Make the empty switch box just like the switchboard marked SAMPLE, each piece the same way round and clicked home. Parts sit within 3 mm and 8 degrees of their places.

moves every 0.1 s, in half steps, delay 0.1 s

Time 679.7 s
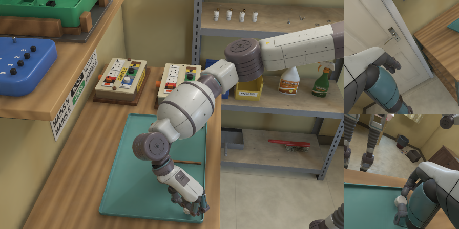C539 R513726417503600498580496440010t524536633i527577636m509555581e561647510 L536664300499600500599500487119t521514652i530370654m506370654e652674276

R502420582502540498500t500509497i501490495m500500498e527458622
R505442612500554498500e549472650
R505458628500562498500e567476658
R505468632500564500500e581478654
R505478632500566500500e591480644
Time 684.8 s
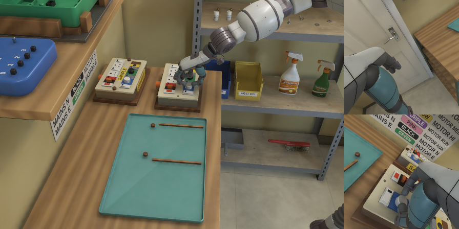C539 R519717568495600502401494512010t523536632i526577635m509555579e649623598 L536665300500600500599500487119t521514652i530370654m506370654e653674276

R498500500
hold
Rt501506498i501492497
Rt501504499i501495498m500500502
Rt501503499i501496498
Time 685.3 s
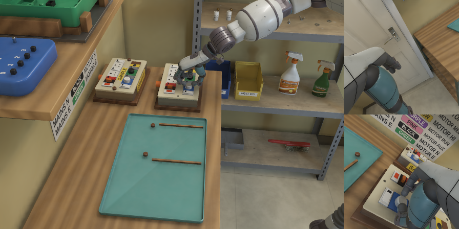C539 R519717568495600502401495512010t523536633i526577636m509555579e649623598 L536664301499600500599501487119t521514652i530370654m506370654e652674276

Rt500501500i500499500m500500501
R500500500t500499500i500501500m500500499
R500498500
R500496500t500498500i500502500
R500494500m500500499
R500488498t500496500i499503500
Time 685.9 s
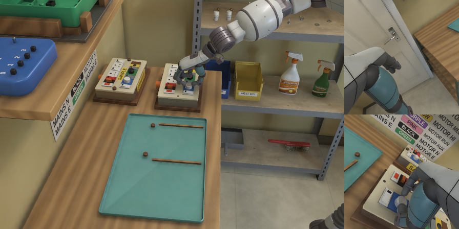C539 R519717568495600502401495512012t523534634i526579636m509555579e650623599 L536664301499600500599500487119t521514652i530370654m506370654e652674276

R502474498t500492499i499508499m500499504
R502464498t501492500i499508499m500499508
R502478500t501497500m500498509
R500494502t501501500m500500508
Rm500501506
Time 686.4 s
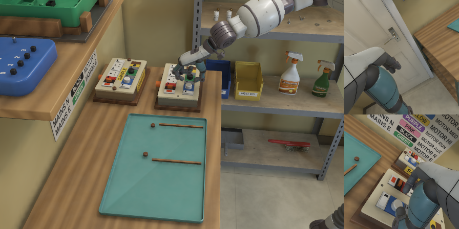C539 R519711568495600502401495512022t524528633i525587635m509554590e651622599 L536664301499600500599500487119t521514652i530370654m506370654e652674276

hold
Rt500501500
hold
R494498492500506500500t500503500i501496500m500500501
R482494478500514500500t500501500i500499500
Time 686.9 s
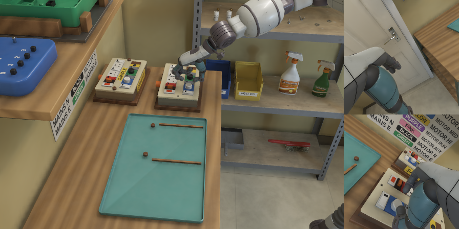C539 R519711568495600502401495514020t524530633i525586635m509555592e650622599 L536664301499600500599501487119t521514652i530370654m506370654e652674276

R466492456500526498500t500503499i500496499m500500499e448510488
R452496436500538498500t500502500i500498500m499500500e424516480
R440498422500548500500t500501500i500498500
R432500410500556500500t500503499i501496499m500500498
R428502404502560500500t500501500i500501500m500500501
